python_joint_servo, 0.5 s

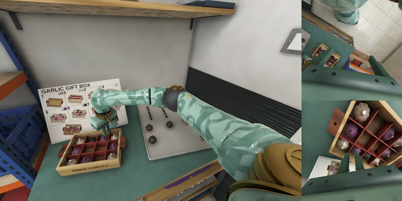R joints 93 27 -90 75 107 -93 63, 619 -155 93, 16 4 -99, -24 97 0, 17. L joints 139 41 -77 117 -95 136 -144, 311 155 417, 0 0 -100, 0 100 0, 110. Torso joints 277. Base. Head -40 32. Camera 160 -58 534, 65 -55 -53, -65 -76 0
right.servo_j([1.629, 0.468, -1.565, 1.305, 1.873, -1.629, 1.096])
right.gripper.move(0.017)
left.servo_j([2.423, 0.711, -1.345, 2.043, -1.666, 2.378, -2.513])
left.gripper.move(0.110)
torso.move(0.277)
base.move(0.000, 0.000, 0.000)
head.move(-0.701, 0.555)

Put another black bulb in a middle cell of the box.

right.servo_j([1.659, 0.820, -1.618, 1.655, 1.969, -1.685, 1.122])
right.gripper.move(0.036)
left.servo_j([2.425, 0.710, -1.345, 2.043, -1.666, 2.380, -2.514])
